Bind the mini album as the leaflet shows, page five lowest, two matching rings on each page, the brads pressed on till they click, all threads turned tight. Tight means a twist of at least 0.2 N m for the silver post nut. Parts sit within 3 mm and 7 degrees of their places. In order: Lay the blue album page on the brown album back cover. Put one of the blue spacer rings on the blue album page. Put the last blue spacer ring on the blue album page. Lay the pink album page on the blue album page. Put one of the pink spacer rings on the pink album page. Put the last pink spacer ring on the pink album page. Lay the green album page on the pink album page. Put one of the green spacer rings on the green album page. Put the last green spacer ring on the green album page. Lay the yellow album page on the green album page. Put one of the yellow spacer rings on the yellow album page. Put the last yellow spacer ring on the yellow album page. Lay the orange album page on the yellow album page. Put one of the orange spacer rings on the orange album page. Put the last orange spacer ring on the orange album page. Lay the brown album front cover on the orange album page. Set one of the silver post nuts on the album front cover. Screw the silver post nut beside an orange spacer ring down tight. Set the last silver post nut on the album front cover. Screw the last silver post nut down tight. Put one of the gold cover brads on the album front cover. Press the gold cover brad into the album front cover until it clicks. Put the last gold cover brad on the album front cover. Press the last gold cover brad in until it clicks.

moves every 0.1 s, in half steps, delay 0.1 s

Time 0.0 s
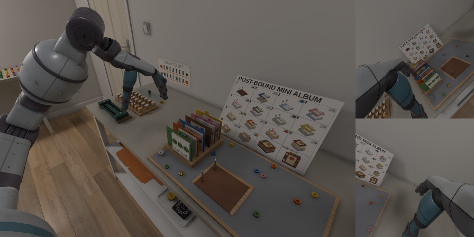C533 R609561290500600500585500552119t521486652i530630654m506630655e603560175 L472570385500600500414500448119t521514652i530370654m506370654e363589367

hold
B500501500
B500504501
B500508502
B500512503
B501515504
B501519505
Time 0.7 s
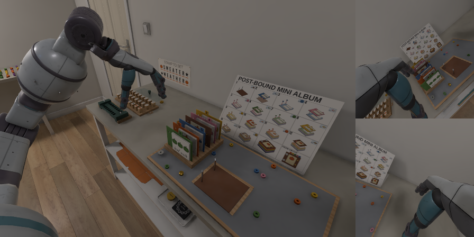C533 R607561294500600500585500552119t521486652i530630654m506630655e601560180 L469570388500600500415500448119t521514652i530370654m506370654e360589370

B501522506
B500526507
B500529508
B500532508
B501533509
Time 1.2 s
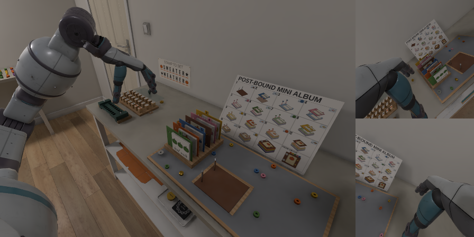C533 R598561310500600500584500555119t521486652i530630654m506630655e595560196 L458570400500600500416500446119t521514652i530370654m506370654e349589380

B501535509
B501537510
B501539510
B501540511
B500540511
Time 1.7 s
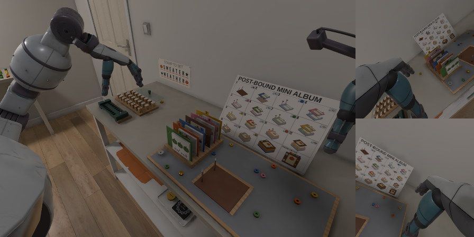C533 R585561332500600500582500557119t521486652i530630654m506630655e586560219 L442570418500600500418500443119t521514652i530370654m506370654e333589393

B500540511
B501540510
B501540510
B501539510
B501537510
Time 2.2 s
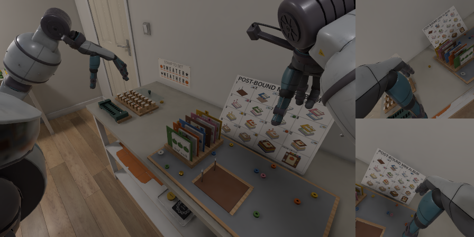C533 R570561356500600500580500561119t521486652i530630654m506630655e574560243 L423570436500600500420500440119t521514652i530370654m506370654e315589407

B501535509
B500533509
B500531508
B500529508
B501526507
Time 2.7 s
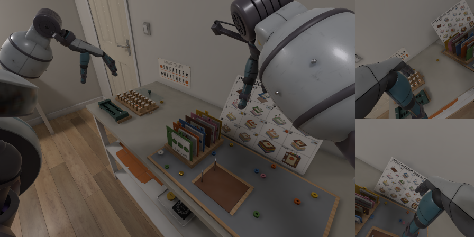C533 R556561375500600500578500563119t521486652i530630654m506630655e565560262 L407570450500600500422500437119t521514652i530370654m506370654e300589418

B501522506
B501518504
B500515504
B500511503
B500507502
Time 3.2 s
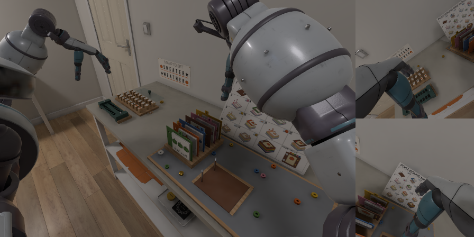C533 R548561386500600500576500565119t521486652i530630654m506630655e559560272 L397570459500600500423500436119t521514652i530370654m506370654e292589424

hold
hold
hold
hold
hold
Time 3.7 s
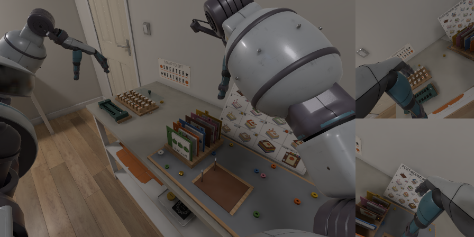C533 R547561387500600500576500565119t521486652i530630654m506630655e559560273 L396570460500600500423500436119t521514652i530370654m506370654e292589424

hold
E486502
E460506
E425511
E395516
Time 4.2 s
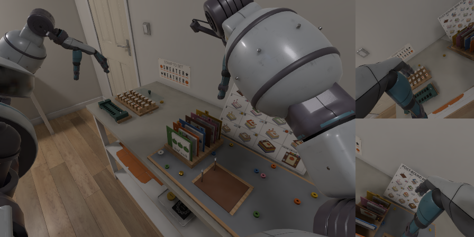C533 R547561387500600500576500565119t521486652i530630654m506630655e559560273 L396570460500600500424500436119t521514652i530370654m506370654e292589424

E377518
E377518
E395516
E429511
hold
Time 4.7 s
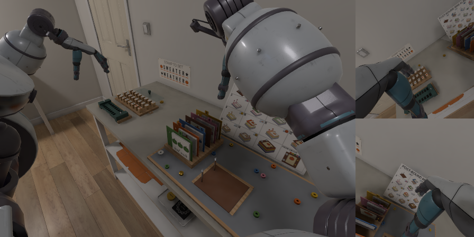C533 R547561387500600500576500565119t521486652i530630654m506630655e559560273 L396570460500600500424500436119t521514652i530370654m506370654e292589424

hold
hold
hold
hold
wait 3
R497502501501500503500
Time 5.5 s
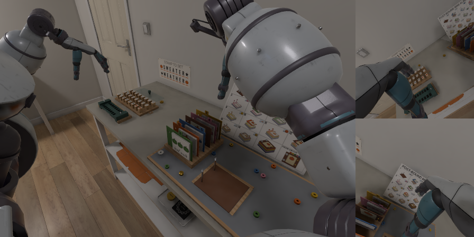C533 R547561387500600500576500565119t521486652i530630654m506630655e559560273 L396570460500600500424500436119t521514652i530370654m506370654e292589424

R494502504502502505500
R489504504506502507500e501498494
R484506506507502510500e501500494
R481508507509504515500e501502494
R476510509510506518500e501504492
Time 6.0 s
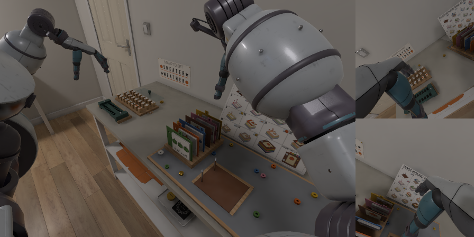C533 R543562389492600505577503563119t521486652i530630654m506630655e559560272 L396570460500600500424500436119t521514652i530370654m506370654e292589424

R474512510511506520500e502500486
R466510511513508525500e502504486
R462508511513510530500e502504486
R457508511514510533500e502506486
R456508511514512537500e502510486
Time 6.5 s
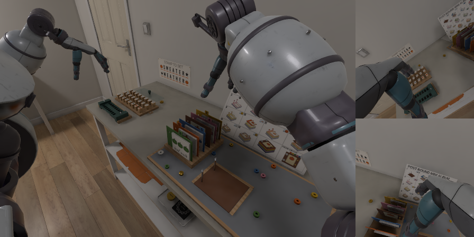C533 R534564392473595516580513559119t521486652i530630654m506630655e559561269 L396570460500600500424500436119t521514652i530370654m506370654e292589424

R451506511512514541500e503506479
R448504509512516545500e502506481
R447500507511518549500e502508481
R445496506508520554500e503510479
R443490505507522558500e503508475
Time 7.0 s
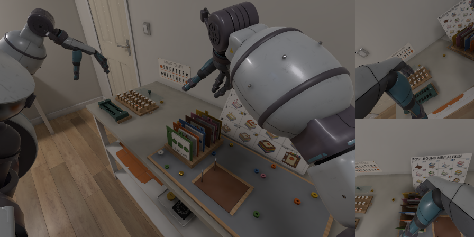C533 R518564396439573533577542549119t521486652i530630654m506630655e560563264 L396570460500600500423500436119t521514652i530370654m506370654e292589424

R444488503505524562500e502506472
R445484499501526566500e502510472
R448480498497528569500e502510472
R452478498493530574500e502512472
R458472496490530576500e501512474
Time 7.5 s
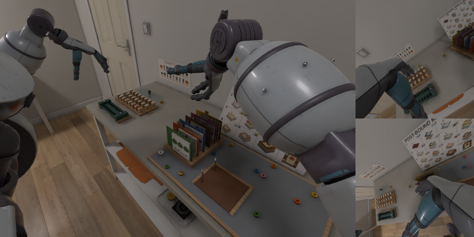C533 R504558397420534549554577534119t521486652i530630654m506630655e560565258 L396570460500600500424500436119t521514652i530370654m506370654e291589424

R463470494486530579500e501510470
R470468493481532581500e500510471
R475468493477532584500e499512473
R483468494474530587500e500512467
R489468495470528590500e499508469
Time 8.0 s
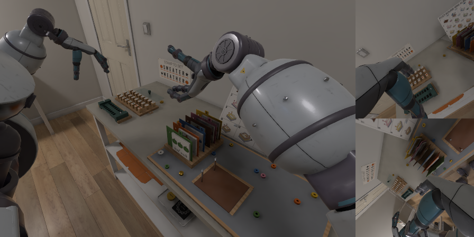C533 R496547396434483573485598510119t521486652i530630654m506630654e560567249 L396570460500600500424500436119t521514652i530370654m506370654e292589424

R495464498466528594500e499504469
R504462502466528599500e498504471
R513460506466528603500e497502472
R524462511465528607500e497502477
R531464514461528610500e498500479
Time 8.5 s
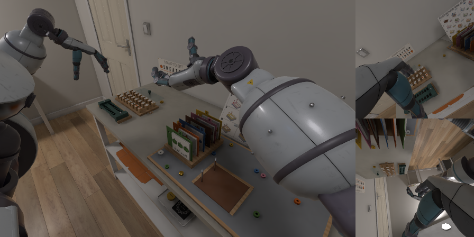C533 R500537398481469593413550499119t521486652i530630654m506630654e560567242 L396570460500600500424500436119t521514652i530370654m506370654e292589424

R536472516460524612500e499504488
R537478515462520612500e499508493
R539488515463518611500
R540498514464516609500
R538508513463516606500
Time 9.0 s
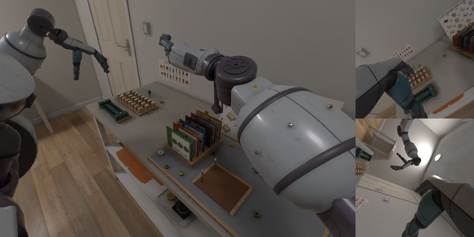C533 R511534402515506599412455516119t521486652i530630654m506630654e559567239 L396570460500600500424500436119t521514652i530370654m506370654e292589424

R537518510464516604500
R536526508465516601500
R534534507466518599500e500510500
R533540504468518595500e500504496
R528546502470520592500e500502496
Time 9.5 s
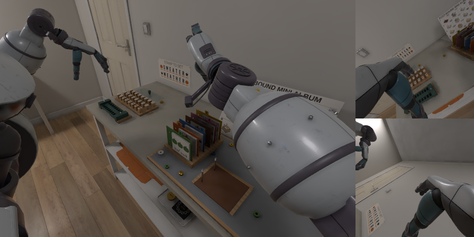C533 R520543404503547588483413547119t521486652i530630654m506630654e559567238 L396570460500600500424500436119t521514652i530370654m506370654e292589424

R523552497470522585500e500504496
R520556494471522579500e500504496
R518556490472522575500e499502497
R514556489472522571500e500504500
R508554486473522565500
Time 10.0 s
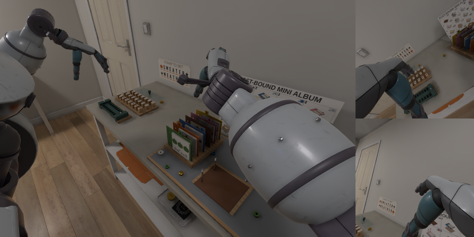C533 R524558402478561576550441563119t521486652i530630654m506630654e559568237 L396570460500600500423500436119t521514652i530370654m506370654e292589424

R505554485474522556500e499500502
R503550484475522550500e500490496
R502546481477520547500e499492497
R500544480479520541500e500498496
R499540482480518535500
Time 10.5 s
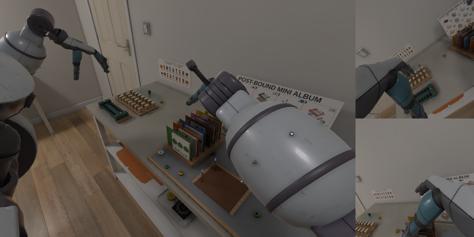C533 R524571397462562569580485558119t521486652i530630654m506630654e559569237 L396570460500600500424500436119t521514652i530370654m506370654e292589424

R497534483482516531500
R496530485484514526500
R497524488486510520500
R496520489489508515500
R497516492492506512500
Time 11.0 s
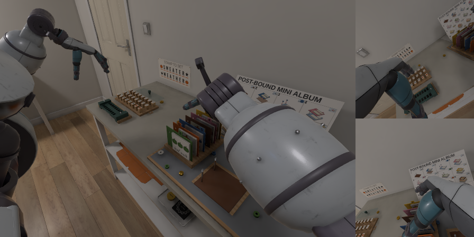C533 R523578393456561566587509549119t521486652i530630654m506630654e559569237 L396570460500600500424500436119t521514652i530370654m506370654e291589424

R498510495495504506500
R501504498497502503500
hold
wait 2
Ri499500500m500498500
Ri497500500m500476498
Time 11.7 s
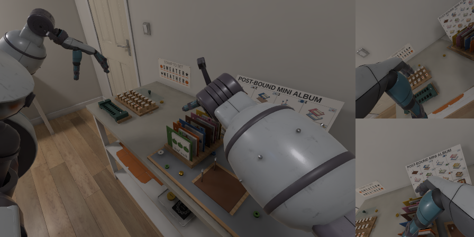C533 R523580392455561565587515546119t521486652i530630654m506630654e559569237 L396570460500600500424500436119t521514652i530370654m506370654e291589424

Ri494500500m500447482
Ri493500499m502433454
Rm503450448
Rm502477462
hold
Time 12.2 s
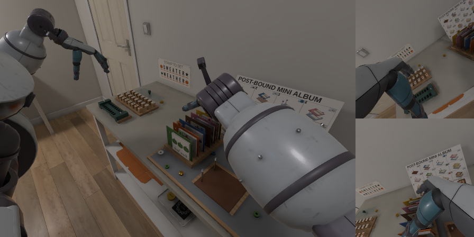C533 R523580392455561565587515546085t521486652i522626654m508557607e559569237 L396570460500600500424500436119t521514652i530370654m506370654e291589424

Rm500498492
Ri499499500m500500494
R500502500t500503501i499496501
R500506500t500507501i500493500
R500508500t500510501i500493499e501496494
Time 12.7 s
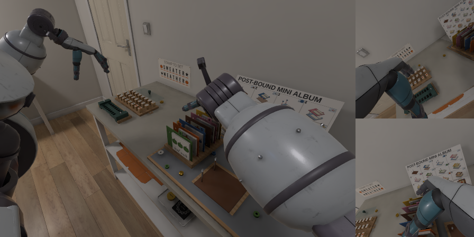C533 R523580392455561565587515546080t522488652i521621655m508554593e559569237 L396570460500600500424500436119t521514652i530370654m506370654e291589424

R501508498t500511501i500492499
R501508498t500510500i500492499
R500506500t500511500i500491500
R502508501t500511500i500490500
R502508501t500511500i500489500
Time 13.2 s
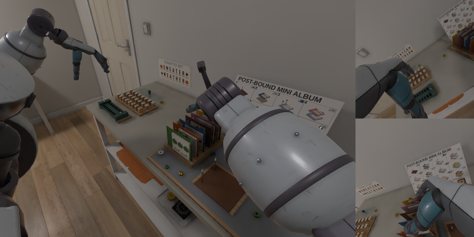C533 R523582392455561565587515546056t522505653i522607654m508554593e559569236 L396570460500600500424500436119t521514652i530370654m506370654e292589424

R500510500t500511500i500489500
R500510500t499510500i500489500
R500512500t500510500i501489500
R502514501t500509500i501489500
R502516501t500510500i501489500
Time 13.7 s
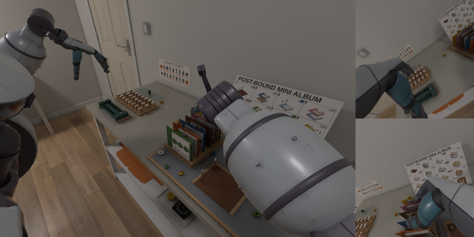C533 R523585392455561565587515546032t521520653i522591655m508554593e559571236 L396570460500600500424500436119t521514652i530370654m506370654e292589424

R502514501t500510500i501489501
R500514500t500510500i501490500
R500516500t500511500i500495500
R500516500
R502516501t501509497i502488497m500500499
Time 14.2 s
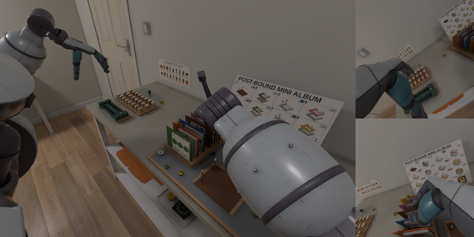C533 R523588392455561565587515546012t521533654i524577655m508554593e559573236 L396570460500600500424500436119t521514652i530370654m506370654e292589424

R502514501t500501500i500498500m501500500
R502514501t500502500
R500512500t500507498i501495498m500500499
R500512500t502522493i504480492m500500496
R500512500t500499500i500501500m500500501
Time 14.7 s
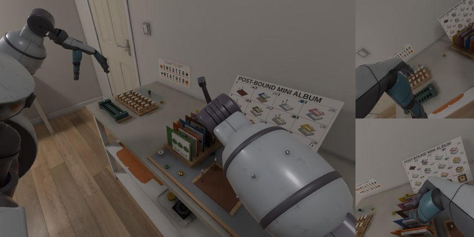C533 R523592392455561565587515546000t522544652i525570653m509554592e559575236 L396570460500600500424500436119t521514652i530370654m506370654e292589424

R502514501t500502500i499500500m500500499e500500496
R502512501t499492503i498510503m500500503
R500510500
R500512500i499507502
R502512501
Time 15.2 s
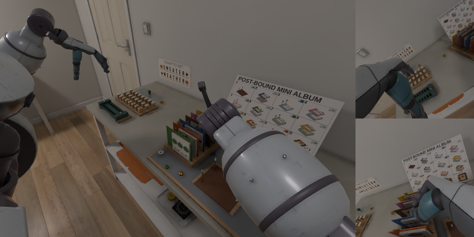C533 R523596392455561565587515546002t521542653i524574654m509554593e558576235 L396570460500600500424500436119t521514652i530370654m506370654e292589424

R502508501
R500506500
R500506500
R500508500
R501506498
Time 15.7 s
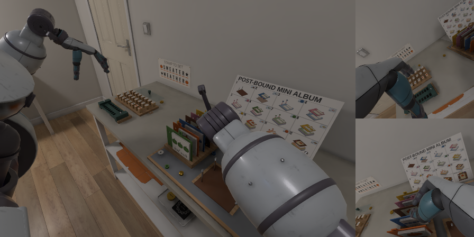C533 R524598393455561565587515546004t521541653i524575655m509554593e558577235 L396570460500600500424500436119t521514652i530370654m506370654e291589424

R500506500
R500506500
R500506500
R500504500
hold
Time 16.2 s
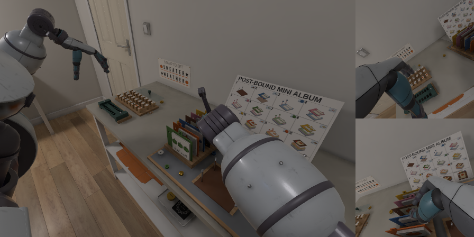C533 R524599392455561565587515546004t521541653i524575655m509554593e558578235 L396570460500600500424500436119t521514652i530370654m506370654e292589424

hold
R500502500
R503512499
R503526499
R503536499
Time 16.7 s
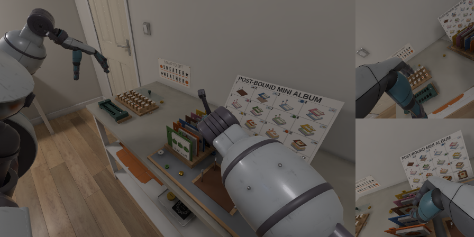C533 R524602392455561565587515546004t521541653i524575655m509554593e558580235 L396570460500600500424500436119t521514652i530370654m506370654e291589424

R501538498e499516493
R501534498e499514493
R501524498e499508497
R500514500
hold
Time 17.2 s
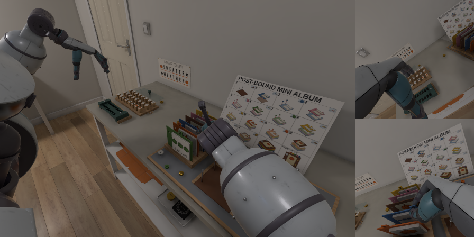C533 R524609392455561565587515546004t521541653i524575655m509554593e558583234 L396570460500600500423500436119t521514652i530370654m506370654e292589424

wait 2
Rt500504500i500497500
Rt500506500i500496500
Rt500506500i500496500
Rt500505500i501495500
Rt500505500i501495500
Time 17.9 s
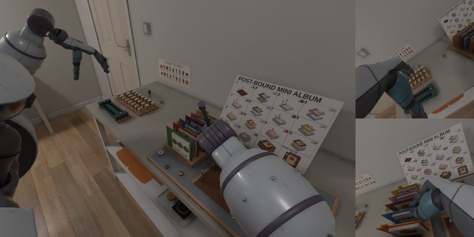C533 R524609392455561565587515546000t521546653i524571655m509554593e558583234 L396570460500600500424500436119t521514652i530370654m506370654e292589424

Rt500505500i501495500
Rt500501499i500499499
Rt501507497i501493497m500500498
Rt501514494i502486494m500499496
Rt502518493i503482493
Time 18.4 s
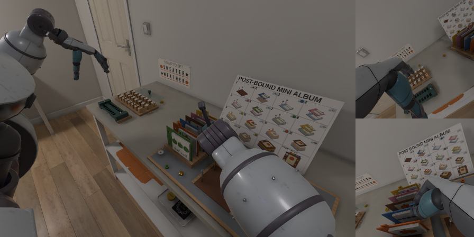C533 R524609392455561565587515546000t522549653i525568654m509554592e558583234 L396570460500600500424500436119t521514652i530370654m506370654e292589424

Rm500500496
R500488500m500500496
R500468500m500500496
R504444495m500500496
R511422490e500458489
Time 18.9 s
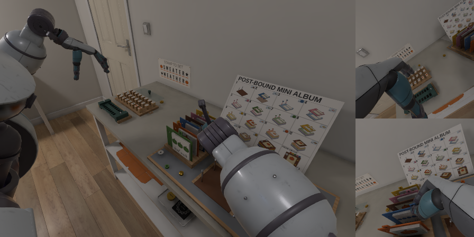C533 R524607392455561565587515546000t521550652i525567654m509554586e558582234 L396570460500600500424500436119t521514652i530370654m506370654e292589424

R523412478m500500496e497452477
R535410466499500502500e492450464
R552428453498500505500m500500496
R569450444495500506500
R579478437491500509500m500501498
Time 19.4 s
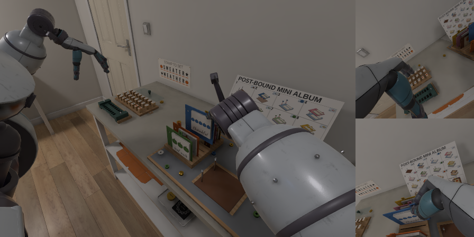C533 R533585384454561564587517546000t521550652i525567654m509554580e556570223 L396570460500600500424500436119t521514652i530370654m506370654e292589424

R586486436491500511500e480488438
R583492443484500515500
R575496455479500521500
R557500471476500524500
R538508489473502525500
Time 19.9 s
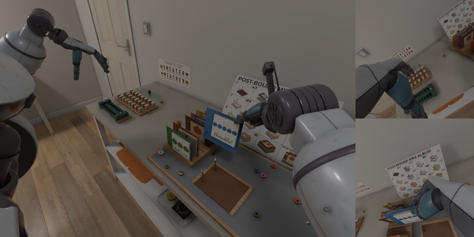C533 R552582370447562558584532543000t521550652i525567654m509555579e553568214 L396570459500600500424500436119t521514652i530370654m506370654e292589424

R524512500471502526500
R519516502471502526500
R519518502472500527500e513488548
R518520499473502525500e512484547
R518520499473502525500
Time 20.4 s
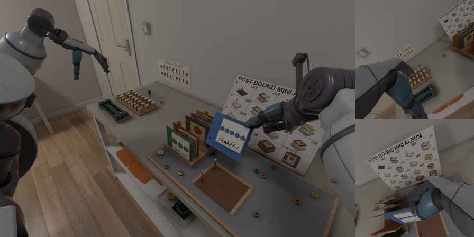C533 R559586367431558542572563529000t521550652i525567654m509555579e556566226 L396570460500600500424500436119t521514652i530370654m506370654e292589424

R514526498471502526500
R513530495471500526500
R511532494473500525500
R512532492473500525500
R511534490472502527500
